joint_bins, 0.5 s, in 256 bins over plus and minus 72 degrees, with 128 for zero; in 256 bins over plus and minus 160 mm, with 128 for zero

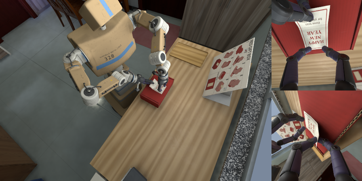R joints 93 15 -105 116 -28 -42 -43, 413 65 100, 49 65 -58, -62 -20 -76, 0, tips 0 -5 145, 0 5 146. L joints 115 -7 -124 61 -67 31 78, 496 93 101, 8 1 -100, -15 99 0, 29, tips 0 23 146, 0 -23 146. Torso joints 413. Base. Camera 757 -297 962, -40 24 -89, 66 74 -10

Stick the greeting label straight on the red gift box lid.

129 127 129 126 125 131 131 0 128 114 138 128 149 146 125 128 127 127 130 126 128 60 128 128 128 128 128 128 128 128 128 128
